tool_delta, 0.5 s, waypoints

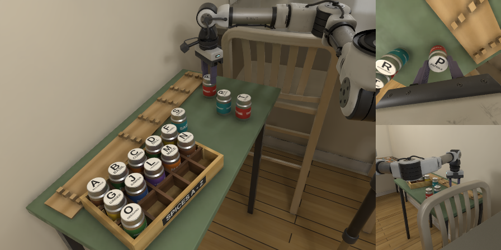R 45 508 911, 1 100 1, -49 0 87, 44. Base. Camera 585, -4 62 78, 100 7 0

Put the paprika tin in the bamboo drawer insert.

R500500458500500500491 B500500500
